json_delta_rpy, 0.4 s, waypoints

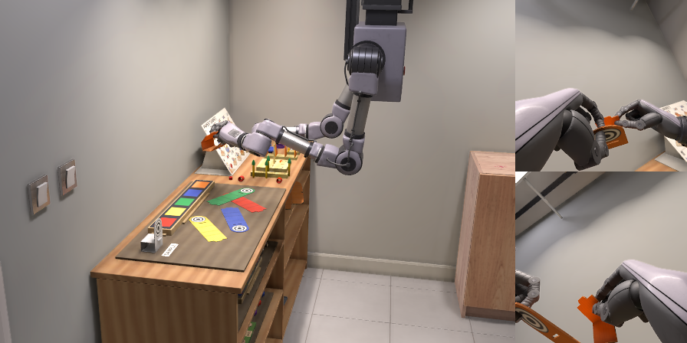R 620 -4 254, 49 87 -8, 54 -23 81, 0, tips 16 40 124, 21 52 125, 5 50 124, -12 43 56, -28 40 51. L 551 73 256, 49 -66 -57, -67 12 -73, 0, tips 15 -38 108, 21 -50 109, 5 -44 63, -12 -42 56, -28 -40 51. Base. Camera -30 2246 853, 20 -93 -31, -98 -21 0

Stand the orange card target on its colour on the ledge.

{"right": {"position": {"x": -15.7, "y": 1.8, "z": -20.0}, "rotation": {"roll": -22.8, "pitch": -16.5, "yaw": 4.6}, "grip": 0.01, "thumb": {"thumb_x": 3.3, "thumb_y": 29.9, "thumb_z": -15.1}, "index": {"index_x": -2.0, "index_y": -21.0, "index_z": -10.4}, "middle": {"middle_x": 0.0, "middle_y": -9.0, "middle_z": -5.1}, "ring": {"ring_x": 0.1, "ring_y": 0.0, "ring_z": -0.1}, "little": {"little_x": 0.4, "little_y": -0.7, "little_z": 0.5}}, "left": {"position": {"x": 10.2, "y": 0.1, "z": -6.0}, "rotation": {"roll": -1.2, "pitch": 17.6, "yaw": -7.0}, "thumb": {"thumb_x": 3.2, "thumb_y": -17.3, "thumb_z": -11.2}, "index": {"index_x": -0.9, "index_y": 16.6, "index_z": -12.7}, "middle": {"middle_x": 0.0, "middle_y": -0.1, "middle_z": 0.0}, "ring": {"ring_x": 0.1, "ring_y": 0.0, "ring_z": -0.1}, "little": {"little_x": 0.4, "little_y": 0.8, "little_z": 0.6}}, "base": {"forward": -0.1, "left": -0.2, "turn_left": 0.0}}
